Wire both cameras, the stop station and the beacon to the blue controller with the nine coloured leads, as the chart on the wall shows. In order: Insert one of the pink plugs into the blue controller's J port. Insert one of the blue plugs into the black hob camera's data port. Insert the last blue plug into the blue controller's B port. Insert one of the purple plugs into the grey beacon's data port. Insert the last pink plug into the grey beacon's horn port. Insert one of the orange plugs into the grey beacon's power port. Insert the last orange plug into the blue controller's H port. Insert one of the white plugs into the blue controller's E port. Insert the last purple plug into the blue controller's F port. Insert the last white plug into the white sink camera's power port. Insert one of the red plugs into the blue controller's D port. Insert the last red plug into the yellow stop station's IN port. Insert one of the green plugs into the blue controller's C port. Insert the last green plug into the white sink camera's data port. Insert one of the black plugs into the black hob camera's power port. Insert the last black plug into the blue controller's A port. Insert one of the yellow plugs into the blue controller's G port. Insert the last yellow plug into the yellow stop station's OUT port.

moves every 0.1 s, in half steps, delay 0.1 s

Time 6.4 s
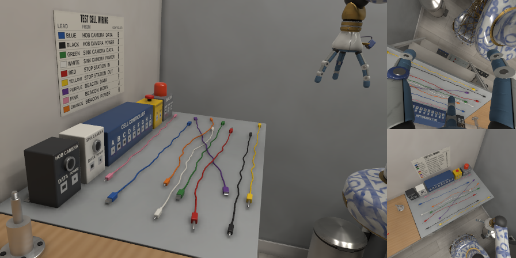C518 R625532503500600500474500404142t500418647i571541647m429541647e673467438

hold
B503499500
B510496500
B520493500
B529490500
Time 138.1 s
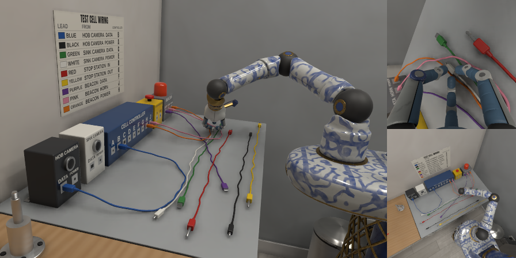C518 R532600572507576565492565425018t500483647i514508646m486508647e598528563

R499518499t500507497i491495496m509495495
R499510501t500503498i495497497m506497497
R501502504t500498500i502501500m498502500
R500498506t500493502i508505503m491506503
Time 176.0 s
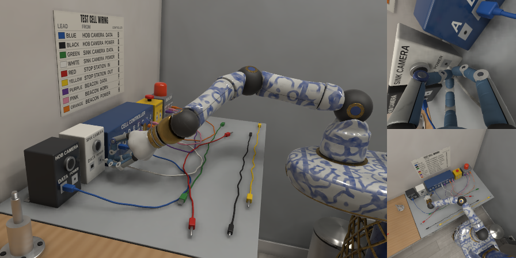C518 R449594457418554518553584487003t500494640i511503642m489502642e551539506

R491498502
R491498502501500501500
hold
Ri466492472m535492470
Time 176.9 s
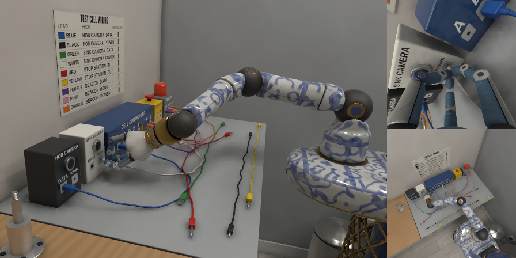C518 R447594457418554518552584488003t500494640i511503642m489502642e550539505

R486498505i467492473m535493471
R487498506
R487502506t500502499
R485506508
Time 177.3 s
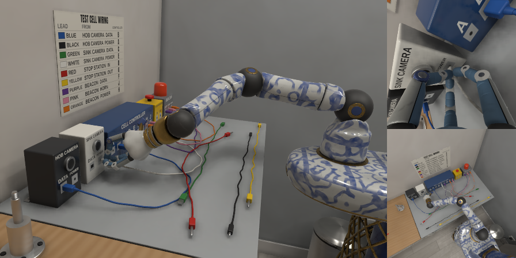C518 R447594457418554518552584488003t500495640i510506642m489502642e550540504

R483506508m536493471
R483504508t500512491i473484478m529487477
hold
R484504509
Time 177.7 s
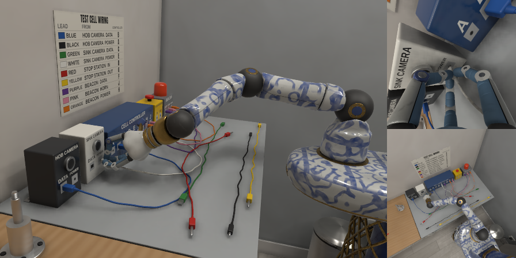C518 R446594457418554518552584488002t500496639i510507642m489500642e550540504

hold
hold
R484504506
R480504505
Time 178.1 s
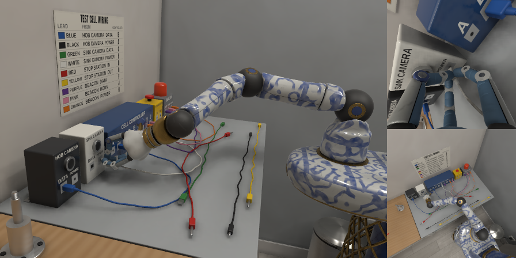C518 R446594457418554518552584488002t500497638i510507642m489500642e550540504

hold
Rt500509494
R489508499t500509495i476483480m529495480
R490508495i479483481
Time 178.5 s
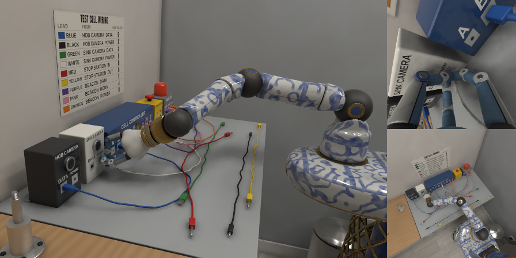C518 R444594459418554519552584487000t500500636i503507639m491493639e550540504

R490508495
R489510494
Rt500486510i513501507m500512506
Rt500498505i499493500m510506498
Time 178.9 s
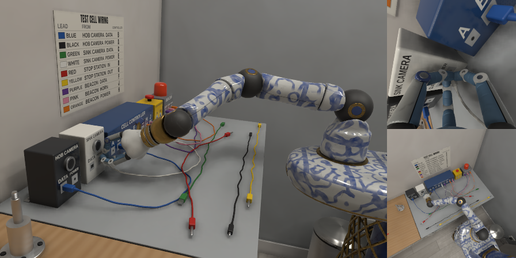C518 R444594459418553519552585488000t500498638i503509641m490493641e550540504

R490512495t500490509i512500506m499513505
Rt500497504i500497500m507508500
R496502501
Rt500499501i495497498m509502497
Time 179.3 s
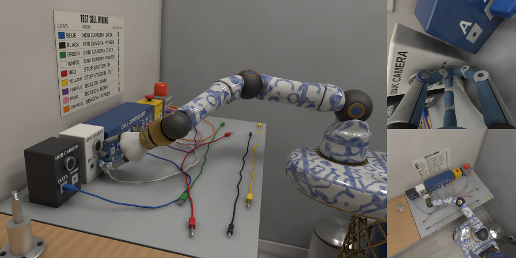C518 R443595458418554518552584488003t500495644i510506645m489502645e550541503

Rt500501500i495497498m509498497
Rt500494503i502501502m501503501
R501500499t500496502i501500501m502501500
R501500499t500499501i498498499m505500498
R501500499t500497501i499499499m503500498
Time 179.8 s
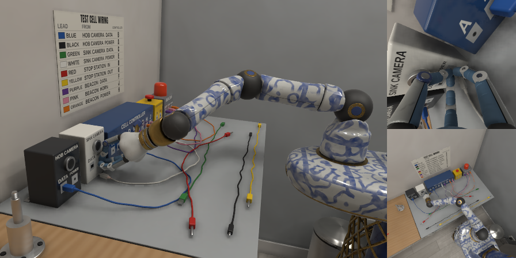C518 R443596458418554519552584488003t500494644i510506646m490504646e550541503

Rt500492502i503501500m498503499
Rt500489502i506503501m494504500
Rt500489503i506503502m494504501
Rt500488503
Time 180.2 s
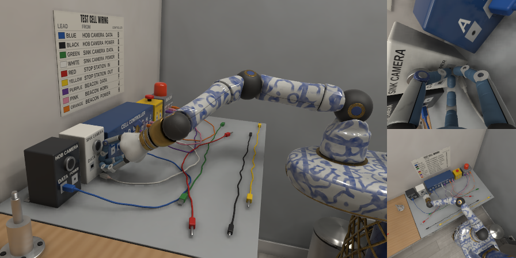C518 R444596457418554519552584488011t500490644i513507646m487507646e550541503

R499498501t500488504
R501492501t500487504
R506486500t500484505i502502500m497502501
R514480498t500482504i504503500m496503500
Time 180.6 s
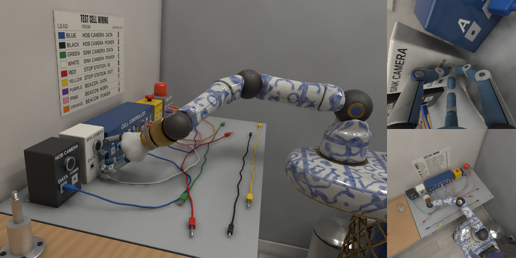C518 R445594457418554519552584488018t500484645i515509647m485509646e550540503

R523478495t500483504
R530476494t500487503
R529478493t500493501
R520484492t500497500
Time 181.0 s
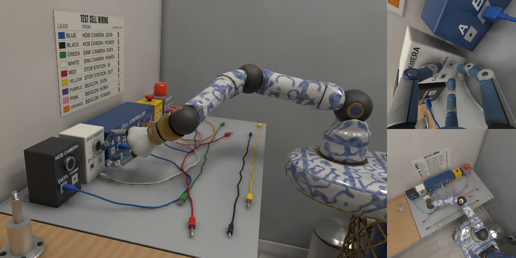C518 R450590456417553519552585488034t500469649i519511647m481511646e551537505

Rt500506499
Rt500510498
hold
Rt500506499
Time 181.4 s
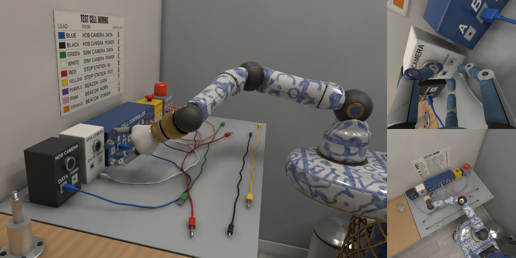C518 R451589456418553519552585488031t500474647i519511647m481511646e551535506

R501500504 B500501500
R502500509t500501500 B500504500
R502500511 B500506500
R504500516 B499508500
